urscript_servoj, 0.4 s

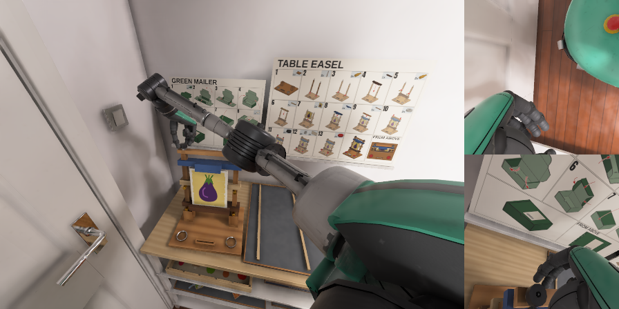R joints 86 13 -55 45 33 -113 83, 626 -213 1164, -14 14 -98, 34 -92 -18, 31, tips 15 23 125, 24 70 126, 7 70 125, -9 39 64, -21 39 58. L joints -12 9 5 33 -2 -25 -4, 4 360 482, -68 16 -72, -73 -9 67, 25, tips 15 -27 124, 21 -67 126, 4 -66 125, -12 -68 122, -27 -70 109. Torso joints 370. Base. Head -36 31. Camera 84 -51 1450, 68 -50 -53, -59 -81 1
servoj([1.4976, 0.2258, -0.9628, 0.7829, 0.5701, -1.9670, 1.4503]) # right
rq_move(171) # right
set_thumb([0.015, 0.023, 0.125]) # right
set_index([0.024, 0.070, 0.126]) # right
set_middle([0.007, 0.070, 0.125]) # right
set_ring([-0.009, 0.039, 0.064]) # right
set_little([-0.021, 0.039, 0.058]) # right
servoj([-0.2149, 0.1640, 0.0948, 0.5788, -0.0267, -0.4435, -0.0724]) # left
rq_move(189) # left
set_thumb([0.015, -0.027, 0.124]) # left
set_index([0.021, -0.067, 0.126]) # left
set_middle([0.004, -0.066, 0.125]) # left
set_ring([-0.012, -0.068, 0.122]) # left
set_little([-0.027, -0.070, 0.109]) # left
set_torso([0.370])
set_base([0.000, 0.000, 0.0000])
set_head([-0.6268, 0.5416])

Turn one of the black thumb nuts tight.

servoj([1.3642, 0.4799, -0.8749, 1.1470, 0.8134, -1.6990, 0.8733]) # right
rq_move(170) # right
set_ring([-0.010, 0.040, 0.066]) # right
set_little([-0.021, 0.040, 0.059]) # right
servoj([-0.2023, 0.1647, 0.0938, 0.5550, -0.0273, -0.4325, -0.0731]) # left
rq_move(188) # left
set_thumb([0.015, -0.026, 0.124]) # left
set_index([0.021, -0.067, 0.125]) # left
set_torso([0.371])
set_head([-0.6254, 0.5422])
